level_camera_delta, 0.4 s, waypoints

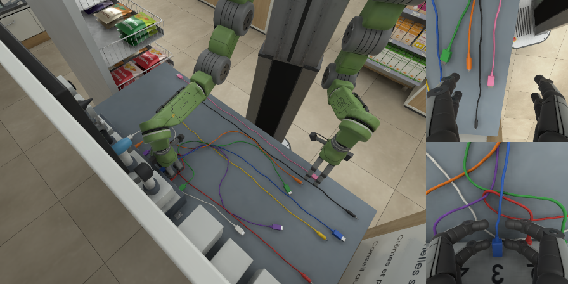R -167 796 373, -2 100 2, 72 3 -69, 24, tips 19 -19 130, 18 20 131, -18 18 131, -18 -19 131. L 396 753 359, 0 100 0, 62 0 79, 126, tips 18 74 147, 18 -74 147, -18 -74 147, -18 74 147. Base. Camera 821, 0 85 52, 100 -1 0

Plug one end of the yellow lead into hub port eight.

R502484502500500500498t500501500i500499499m500501501r500500500 L500500500i500500500 B500500500
